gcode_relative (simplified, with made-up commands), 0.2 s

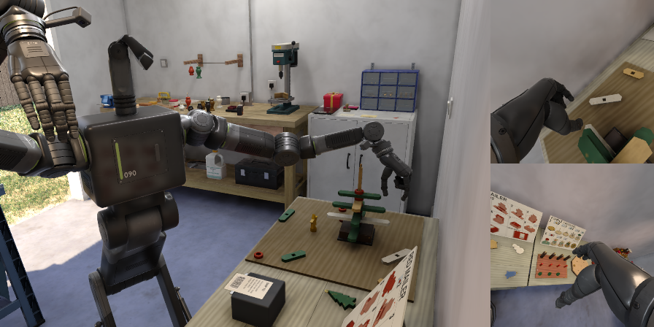R 440 -261 603, 0 0 -100, 100 0 0, 96, tips 15 -12 123, 21 106 124, 4 106 125, -13 107 122, -28 104 102. L 461 704 200, 1 -9 -100, -98 -22 1, 27, tips 15 -18 125, 15 -76 126, 6 -43 74, -10 -40 66, -22 -39 59. Base. Camera 1117 -381 739, -77 55 -33, 60 80 -4

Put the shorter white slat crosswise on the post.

T2 G91 G1 X27.1 Y-14.6 Z-12.2 A4.3 B0.5 C-4.7 S27.0
